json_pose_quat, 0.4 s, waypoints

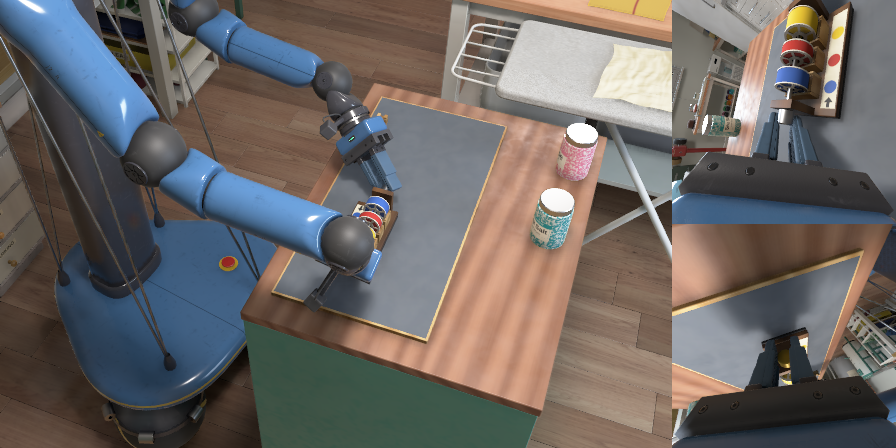R 549 -61 54, -26 46 -85, -96 -17 20, 20. L 517 134 56, 77 -37 -52, -60 -12 -79, 18. Base. Camera 974 -796 1069, -36 58 -73, 85 52 0
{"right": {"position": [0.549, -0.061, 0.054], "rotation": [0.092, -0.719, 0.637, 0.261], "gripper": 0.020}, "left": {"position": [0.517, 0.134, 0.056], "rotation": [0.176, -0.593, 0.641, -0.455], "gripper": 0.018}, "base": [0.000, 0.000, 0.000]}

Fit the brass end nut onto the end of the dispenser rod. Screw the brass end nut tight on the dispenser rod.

{"right": {"position": [0.548, -0.062, 0.054], "rotation": [0.040, -0.699, 0.647, 0.301], "gripper": 0.031}, "left": {"position": [0.516, 0.133, 0.056], "rotation": [0.223, -0.558, 0.639, -0.480], "gripper": 0.033}, "base": [0.000, -0.001, 0.000]}
